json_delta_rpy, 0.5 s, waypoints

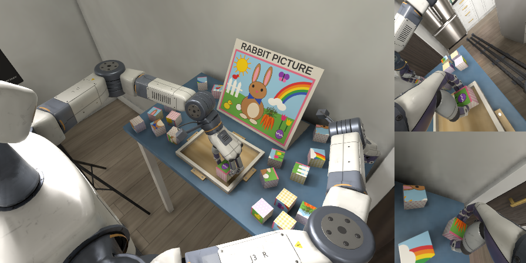R 760 -356 896, 0 -1 -100, 91 -42 0, 54, tips 15 13 124, 24 81 125, 6 81 125, -10 40 66, -22 39 60. L 476 -80 917, 0 0 -100, 0 100 0, 40, tips 15 -19 124, 24 -74 125, 7 -74 125, -10 -42 56, -22 -42 51. Base. Camera 127 -376 1588, 44 52 -73, 69 -72 -10

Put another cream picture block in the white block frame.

{"right": {"position": {"x": 0.0, "y": -0.2, "z": -0.1}, "thumb": {"thumb_x": 0.1, "thumb_y": 0.0, "thumb_z": 0.0}, "index": {"index_x": 0.0, "index_y": 0.2, "index_z": 0.0}, "middle": {"middle_x": -0.2, "middle_y": -0.3, "middle_z": 0.1}, "ring": {"ring_x": -0.1, "ring_y": 0.3, "ring_z": 0.9}, "little": {"little_x": 1.1, "little_y": 0.0, "little_z": -0.2}}, "left": {"position": {"x": -10.5, "y": -10.2, "z": -15.6}, "rotation": {"roll": 0.0, "pitch": 0.0, "yaw": 0.3}, "grip": 0.26, "thumb": {"thumb_x": 3.0, "thumb_y": -20.0, "thumb_z": -5.0}, "index": {"index_x": -1.1, "index_y": 10.3, "index_z": -2.0}, "middle": {"middle_x": -0.5, "middle_y": 10.5, "middle_z": -3.0}, "ring": {"ring_x": -0.1, "ring_y": -0.2, "ring_z": -0.1}, "little": {"little_x": 0.3, "little_y": 0.0, "little_z": -0.1}}}
